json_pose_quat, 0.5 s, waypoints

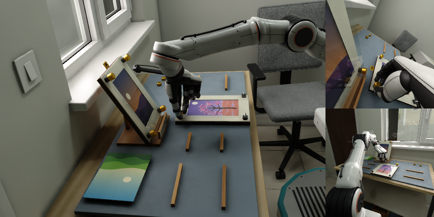R 727 66 67, 2 1 -100, -30 -95 -2, 12, tips 20 50 176, 34 84 177, 9 82 177, -15 60 80, -31 60 72. Base. Camera 648 1109 632, 12 -88 -47, -99 -8 -10
{"arm": {"position": [0.727, 0.066, 0.067], "rotation": [0.008, -0.989, 0.150, -0.007], "gripper": 0.012, "thumb": [0.020, 0.050, 0.176], "index": [0.034, 0.084, 0.177], "middle": [0.009, 0.082, 0.177], "ring": [-0.015, 0.060, 0.080], "little": [-0.031, 0.060, 0.072]}, "base": [0.000, 0.000, 0.000]}

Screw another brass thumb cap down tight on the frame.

{"arm": {"position": [0.727, 0.066, 0.068], "rotation": [0.012, -0.988, 0.152, -0.003], "gripper": 0.014, "thumb": [0.021, 0.049, 0.176], "index": [0.034, 0.085, 0.177], "middle": [0.009, 0.083, 0.177], "ring": [-0.014, 0.060, 0.080], "little": [-0.031, 0.059, 0.072]}}
